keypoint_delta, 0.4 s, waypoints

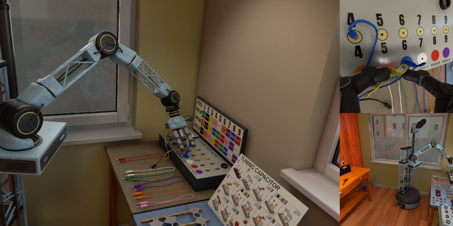R 132 755 1484, 33 89 -32, 17 -39 -91, 22, tips 0 -24 158, 30 125 157, 0 22 160, -30 122 159. Base. Camera 1631, 3 35 94, 100 -8 0

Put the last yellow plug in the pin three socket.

R534498504441510495415514493t500500500i500501500m500500500r500503497 B500500500
